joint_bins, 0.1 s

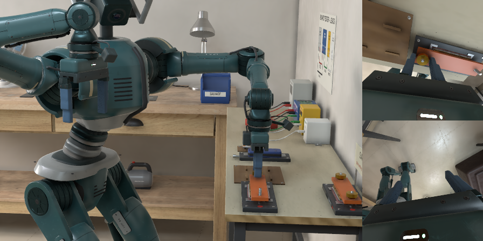R joints 35 115 -8 124 -57 101 -152, 262 -392 1096, 0 0 -100, 0 -100 0, 110. L joints 93 34 -105 100 -89 77 92, 458 132 856, -1 0 -100, 45 -89 -1, 36. Torso joints 347. Base. Camera 1087 -1417 1362, -48 85 -21, 87 50 1

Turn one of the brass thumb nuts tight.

128 128 128 128 128 128 128 255 127 127 129 127 128 130 170 84 128 128 128 128
